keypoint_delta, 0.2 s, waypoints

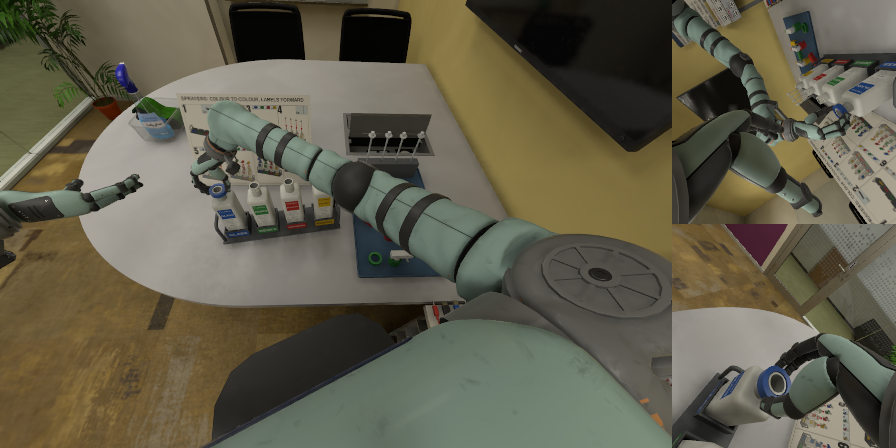R -294 449 392, 1 100 -2, -100 1 -7, 35, tips 12 14 104, 20 61 105, 6 62 105. L -397 309 277, -3 34 94, -100 0 -3, 81, tips 13 10 103, 18 -89 104, 3 -90 105. Base. Head -24 53. Camera 650, 3 84 54, 100 -4 0

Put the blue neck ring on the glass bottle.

R501517498483501503512500505t502511499i500494499m500495498 L499499501501502498501502498t500500500 B500500500
